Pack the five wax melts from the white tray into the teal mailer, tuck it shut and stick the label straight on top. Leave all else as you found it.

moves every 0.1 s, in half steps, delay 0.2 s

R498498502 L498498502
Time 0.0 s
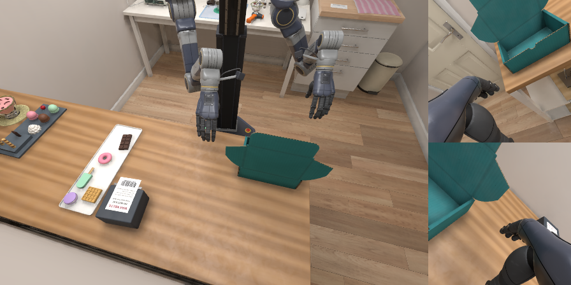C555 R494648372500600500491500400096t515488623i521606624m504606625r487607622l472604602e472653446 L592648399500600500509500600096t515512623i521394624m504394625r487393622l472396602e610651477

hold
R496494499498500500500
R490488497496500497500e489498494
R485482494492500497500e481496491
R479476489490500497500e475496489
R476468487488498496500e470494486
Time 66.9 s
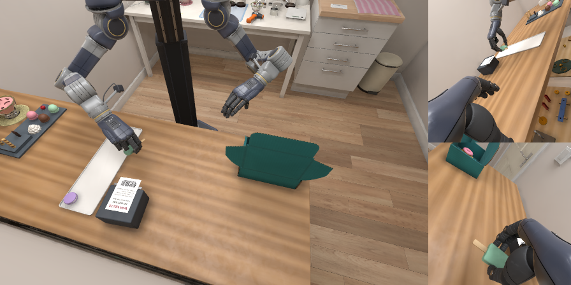C555 R425653356507599491578489438031t515522624i524569626m506568625r490541561l478540555e347636421 L516647394477596485582527551096t515512623i521394624m504394625r487393622l472396602e547648475

R595488545497522495500
R593488545497522495500
R586490541495520497500
R568490535495516497500e562498458
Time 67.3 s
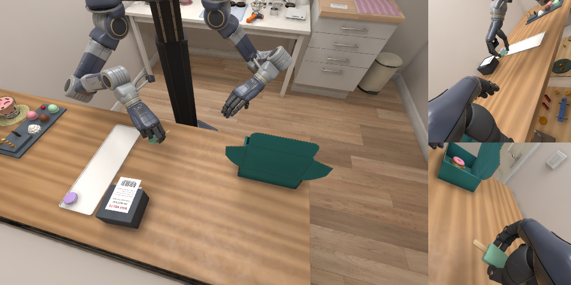C555 R447651366509599487566484426031t515522624i524569626m506568625r490541561l478540555e360640412 L516647394477596485582527551096t515512623i521394624m504394625r487393622l472396602e548648474

R547492525497512497500
R522496513
hold
hold
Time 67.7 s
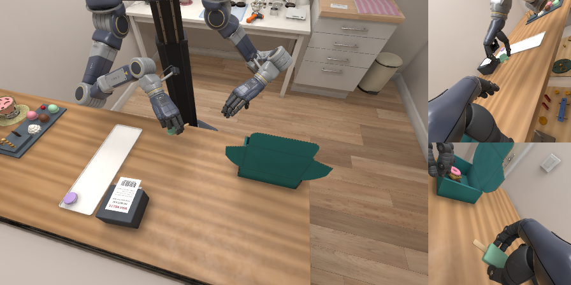C555 R460649372509598483557481420031t515522624i524569626m506568625r490541561l478540555e370640406 L517647394477596485582527551096t515512623i521394624m504394625r487393622l472396602e547648475

hold
hold
hold
R498500500
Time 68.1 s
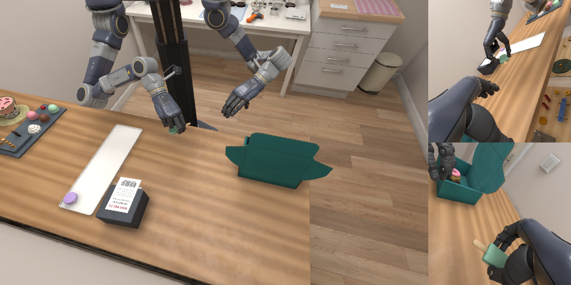C555 R460649372509598483557481420031t515522624i524569626m506568625r490541561l478540555e370640406 L516647394477596485581527551096t515512623i521394624m504394625r487393622l472396602e547648475

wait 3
B502505500
B506515500
Rt500506499 B510529500
R508500500 B514541500
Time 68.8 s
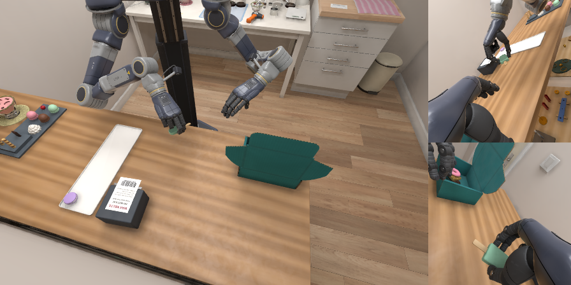C555 R461649372510598483557480420031t515522624i524569626m506568625r490541561l478540555e373640406 L517647394477596485582527551096t515512623i521394624m504394625r487393622l472396602e550648474

B518550500
B519554500
B519555500
B518551500
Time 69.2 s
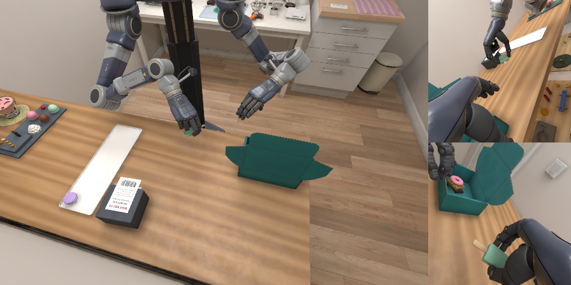C555 R482649368509598483557481420031t515522624i524569626m506568625r490541561l478540555e395640402 L538647390477596486581527551096t515512623i521394624m504394625r487393622l472396602e572648471

B516544500
B512533500
B507521500
hold
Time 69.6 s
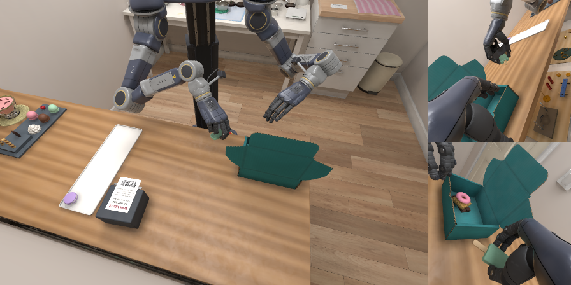C555 R504649365509598483557481420031t515522624i524569626m506568625r490541561l478540555e415640399 L561647387476596485581528551096t515512623i521394624m504394625r487393622l472396602e593648467

hold
hold
hold
hold
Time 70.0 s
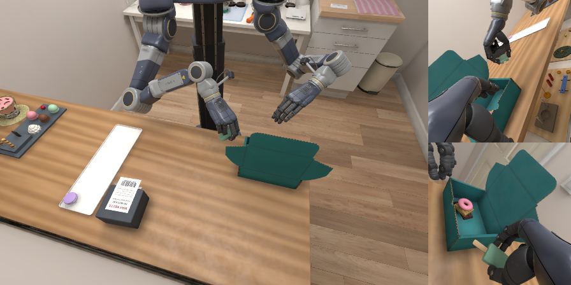C555 R507649365509598483557481420031t515522624i524569626m506568625r490541561l478540555e417640399 L563647387477596485582527551096t515512623i521394624m504394625r487393622l472396602e595648467

hold
hold
hold
R500498500
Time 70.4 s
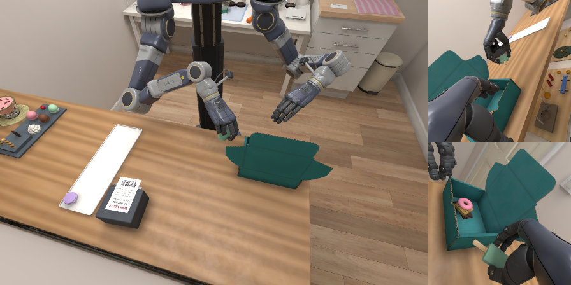C555 R508649364509598483557481420031t515522624i524569626m506568625r490541561l478540555e417640399 L564647386477596486581528551096t515512623i521394624m504394625r487393622l472396602e595648467

R520502491502504500500
R545506481504508501500
R570508473504510501500
R584508465506512501500
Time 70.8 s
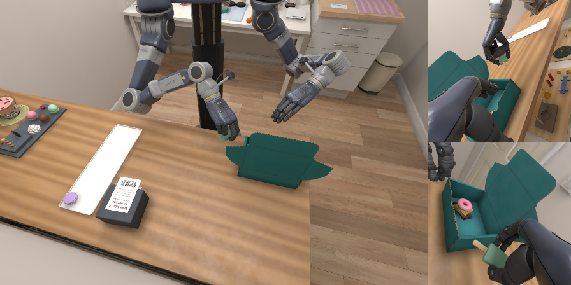C555 R510650363509598484555482419031t515522624i524569626m506568625r490541561l478540555e423639395 L563647386477596485582527551096t515512623i521394624m504394625r487393622l472396602e595648467

R589508462506514501500e590466457
R589512462507514502500e590462466
R574530467511512503500e580474482
R554550477515510504500e563488495
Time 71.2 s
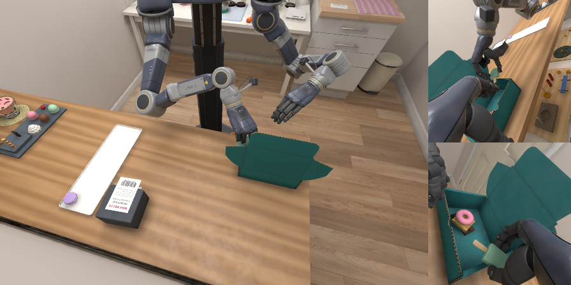C555 R529652355506599489547487413031t515522624i524569626m506568625r490541561l478540555e442632387 L564647386477596485582527551096t515512623i521394624m504394625r487393622l472396602e595648467

R526564488514506505500e534504504
R505568497509500504500
R496564501
R496554501500500500500
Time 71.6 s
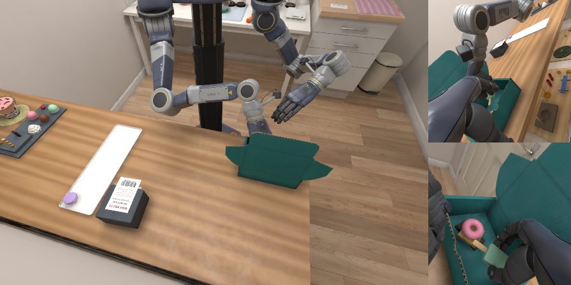C555 R539664351501600499542499409031t515522624i524569626m506568625r490541561l478540555e451632387 L564647386477596485581527551096t515512623i521394624m504394625r487393622l472396602e595648467

R498540500
R499530502
R499516502
hold
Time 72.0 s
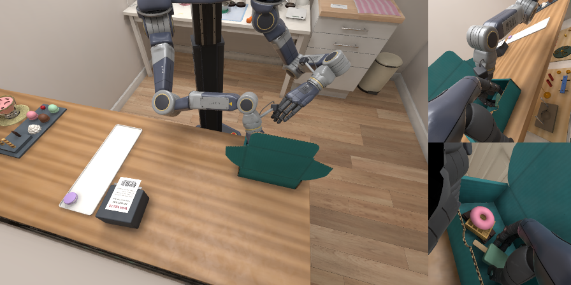C555 R539675351500600500543500410031t515522624i524569626m506568625r490541561l478540555e451636390 L564647386477596485582527551096t515512623i521394624m504394625r487393622l472396602e595648467

R496498501
hold
hold
hold
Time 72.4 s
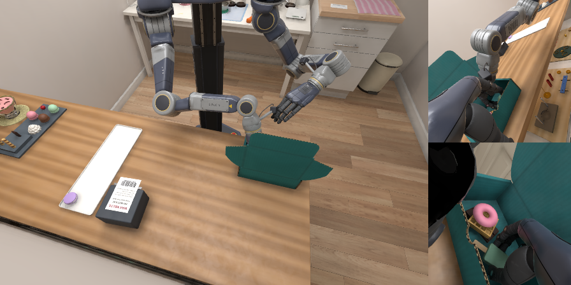C555 R539676351500600500543500410031t515522624i524569626m506568625r490541561l478540555e450636390 L564647386477596485581527551096t515512623i521394624m504394625r487393622l472396602e595648467

Rt501503500i500498500m500499500 L517500510500498500500
Rt499500500i500499500m500499500 L538500522500494500500
Rt500499500i500502500m500502500 L557498531500490500500
Rt500498500i500503500m500503500 L571498536500490500500
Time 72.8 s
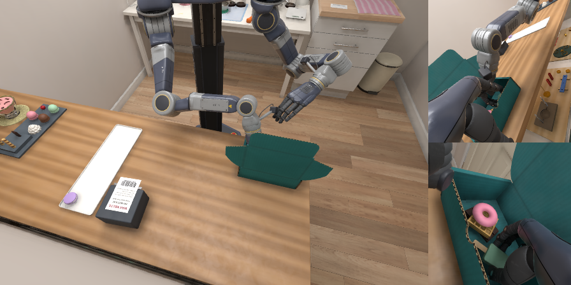C555 R539676351500600500543500410032t515521624i524569626m506568625r490541561l478540555e450636390 L568647388477596485580528553096t515512623i521394624m504394625r487393622l472396602e594648469

Rt500496500i500504500m500505500 L577500539500490500500
Rt500495500i500507500m500507500r500500501l500500501 L578500541500488498500e506490534
Rt500497500m500506500r500499503l501499502 L575498539500488498500e510488533
Ri500503500l501499503 L571498538500490500500e510488524
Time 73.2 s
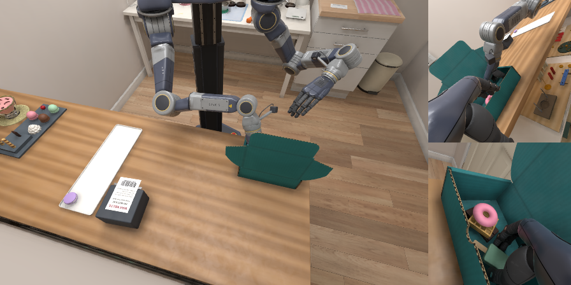C555 R539676351500600500543500410041t514518624i524574626m506573625r490541561l478540555e450636390 L585647397478596483575528559096t515512623i521394624m504394625r487393622l472396602e594648477

Rr500499503l501499503 L557500529502492500500
Rr500500502l500500502 L540500521502494500500
Rr500500502l500500502 L519498512
L503498505
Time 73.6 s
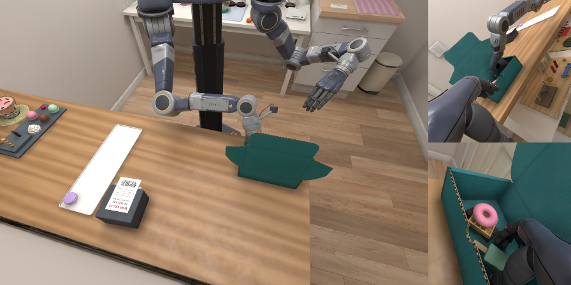C555 R539676351500600500543500410046t514516624i524577626m506577625r490540565l479539558e450636390 L598648403479596482571528564096t515512623i521394624m504394625r487393622l472396602e595646481

hold
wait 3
L496498499
hold
L496498501
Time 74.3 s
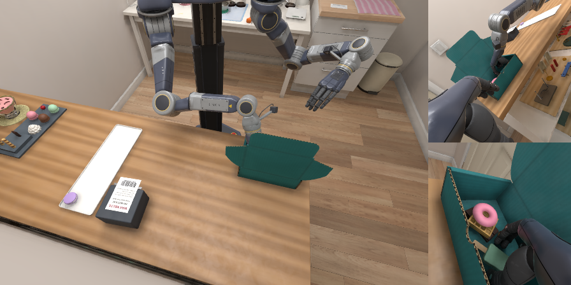C555 R539676351500600500543500410046t514516624i524577626m506577625r490540566l479539560e450636390 L599648404479596482571528564096t515512623i521394624m504394625r487393622l472396602e596646481

hold
hold
R499496502t501498500i500503500m500503500
R499492502
R499482502
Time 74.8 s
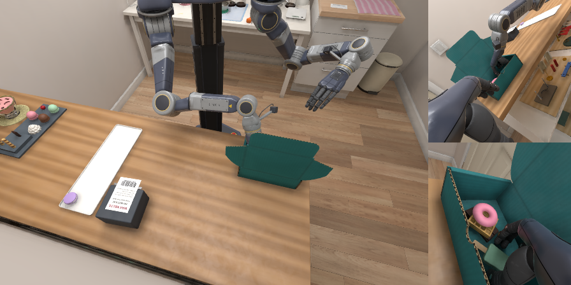C555 R539676351500600500543500410046t515516624i524577626m506577625r490540566l479539560e450636390 L599647403479596482571528564096t515512623i521394624m504394625r487393622l472396602e596646481

R498470500t500499500
R498446500e504474483
R495422505498500499500e501468479
R482408513491500496500e488476484
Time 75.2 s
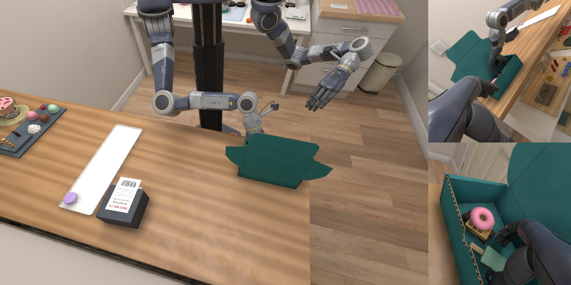C555 R539669351500600500543500410050t515514624i524579626m507580625r490540566l479539560e451633388 L599647403479596482571528564096t515512623i521394624m504394625r487393622l472396602e596646481

R466410523485500491500e471490491
R438436532485500491500e443510504
R413466540488500493500e424528519
R400486539491502496500e415536533
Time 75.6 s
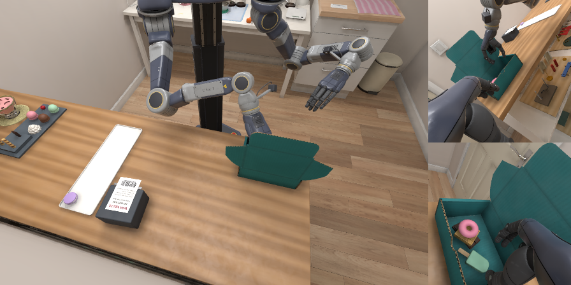C555 R532651355506599491542489410051t515514624i524579626m507580625r490540566l479539560e444631387 L599648404479596482571528564096t515512623i521394624m504394625r487393622l472396602e596646481

R395496534493504498500e416536543
R395500524497508497500e417534549
R393502510500514498500e424530552
R394502495502520500500e434522551
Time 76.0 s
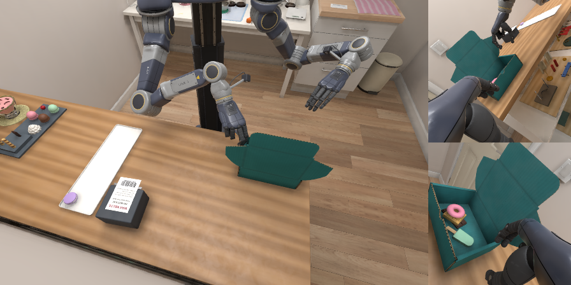C555 R510649361509598484539482410051t515514624i524579626m507580625r490540566l479539560e424639395 L598647404479596482571528564096t515512623i521394624m504394625r487393622l472396602e596646481

R393504483504524501500e442516549
R395504474504526501500e450512547
R396504472504528501500e457510543
R398504471504528501500e462506540
